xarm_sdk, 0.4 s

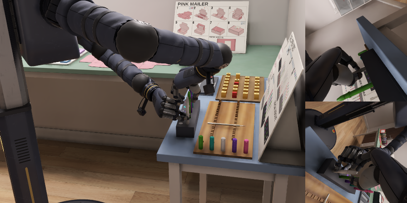R 393 -336 130, 33 39 -86, -75 66 0, 20, tips 15 29 124, 24 64 126, 6 64 125, -10 40 66, -21 39 59. L 389 -331 67, 70 -67 -26, 69 72 0, 0, tips 16 -37 124, 16 -55 125, 7 -45 63, -10 -43 56, -22 -42 51. Base. Camera -205 -1308 615, 40 83 -39, 89 -45 -5
right.set_servo_cartesian([393.1, -335.6, 129.8, 179.7, 30.6, -131.2])
right.set_gripper_position(175)
right.move_thumb(14.9, 29.5, 124.2)
right.move_index(23.5, 64.1, 125.6)
right.move_middle(6.3, 64.4, 125.3)
right.move_ring(-10.1, 40.0, 66.2)
right.move_little(-21.1, 39.4, 59.3)
left.set_servo_cartesian([388.8, -331.0, 67.2, 179.3, 75.0, 135.8])
left.set_gripper_position(0)
left.move_thumb(15.6, -36.5, 124.2)
left.move_index(16.4, -54.9, 125.1)
left.move_middle(6.8, -44.7, 63.1)
left.move_ring(-10.3, -42.8, 55.6)
left.move_little(-22.1, -42.4, 50.7)
base.move(0.0, 0.0, 0.0)

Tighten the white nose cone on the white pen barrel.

right.set_servo_cartesian([394.7, -335.4, 128.7, 180.0, 30.0, -109.7])
right.set_gripper_position(82)
right.move_thumb(14.9, 33.6, 124.2)
right.move_index(23.6, 57.0, 125.7)
right.move_middle(6.3, 57.8, 125.4)
right.move_ring(-10.2, 39.9, 65.9)
right.move_little(-20.8, 39.5, 59.3)
left.set_servo_cartesian([389.1, -330.7, 66.9, 179.7, 75.0, 136.0])
left.move_thumb(21.0, -71.7, 106.1)
left.move_index(23.1, -21.5, 106.2)
left.move_middle(6.7, -44.1, 63.6)
left.move_ring(-10.5, -43.0, 55.3)
left.move_little(-21.8, -42.4, 50.7)
